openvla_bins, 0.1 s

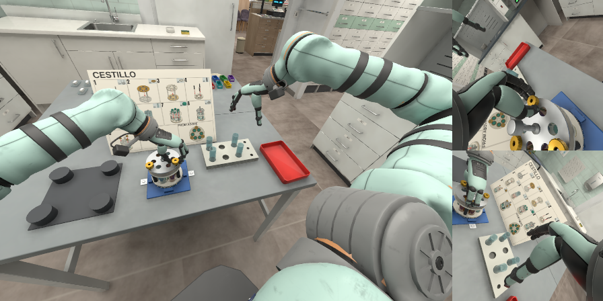R 58 -105 469, -9 70 71, -73 -53 42, 81, tips 13 -10 103, 20 89 104, 6 90 105. L -157 29 487, -9 70 71, -96 14 -26, 17, tips 12 -25 104, 21 -54 106, 6 -55 105. Base. Camera 497, 9 -69 -71

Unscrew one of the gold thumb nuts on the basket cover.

128 128 128 128 128 128 255 128 128 128 128 128 128 128 128 128 129 129 128 128 124 123 6 129 128 127 127 127 127 128 127 128 128 128 128
